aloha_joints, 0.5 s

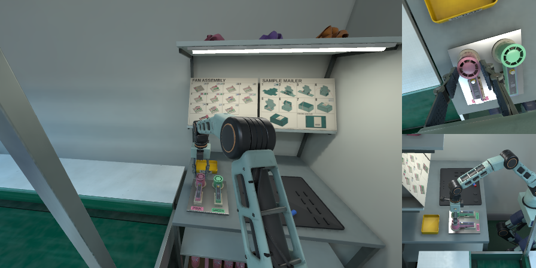R joints -5 37 10 76 -6 68 24, 598 117 92, 0 1 -100, -14 -99 -1, 50. Torso joints 235. Camera 12 132 605, 91 -3 -42, -3 -100 0
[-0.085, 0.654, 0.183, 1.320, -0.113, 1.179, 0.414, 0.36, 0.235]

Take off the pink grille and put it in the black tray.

[-0.067, 0.640, 0.183, 1.326, -0.109, 1.187, 0.395, 0.29, 0.235]
